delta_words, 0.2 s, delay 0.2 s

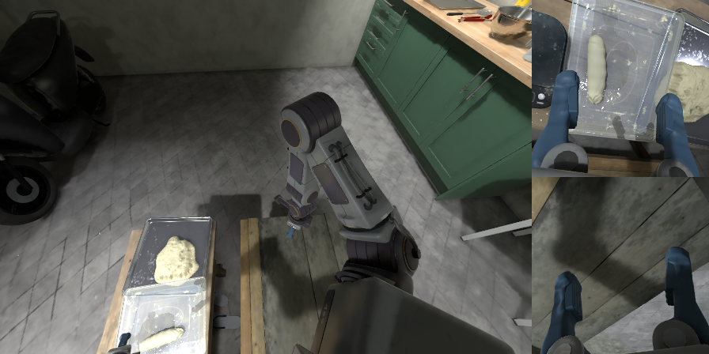R 106 675 224, 0 100 0, 46 0 89, 72. L -388 684 -137, -45 89 8, -10 -14 99, 66. Base. Camera 940, 0 84 54, 100 0 0

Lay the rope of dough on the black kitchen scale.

R down 45 L right 1 down 45 away 1 tipaway 0 B500500500
